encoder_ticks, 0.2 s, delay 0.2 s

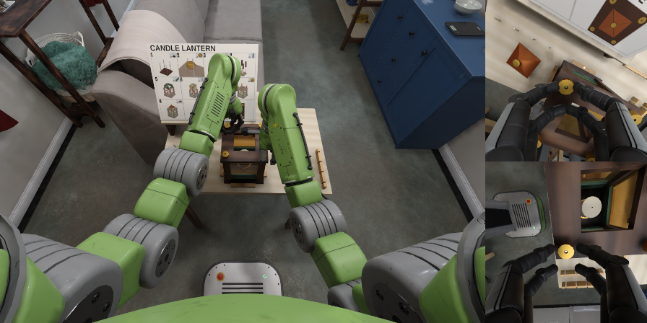R joints -15 -8 64 58 116 152 135, 496 -87 1010, -1 0 -100, 100 -6 -1, 31, tips 18 -24 146, 18 24 146, -18 22 146, -18 -21 146. L joints -16 27 43 34 133 130 -96, 614 48 1010, 1 0 -100, 42 -91 0, 18, tips 19 17 146, 18 -17 146, -18 -5 141, -18 5 141. Torso joints 816. Base. Camera 101 -1 1646, 50 0 -87, 0 -100 0
1878,1957,2772,2713,3372,3779,3580,31,18,-24,146,18,24,146,-18,22,146,-18,-21,146,1869,2351,2532,2440,3564,3522,952,18,19,17,146,18,-17,146,-18,-5,141,-18,5,141,816,0,0,2048

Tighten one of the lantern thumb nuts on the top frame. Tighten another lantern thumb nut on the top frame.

1881,1955,2776,2710,3373,3779,3569,32,18,-24,146,18,24,146,-18,24,146,-18,-24,146,1868,2352,2533,2440,3564,3521,951,3,18,-8,134,21,19,126,-18,16,129,-18,-16,129,816,0,0,2048
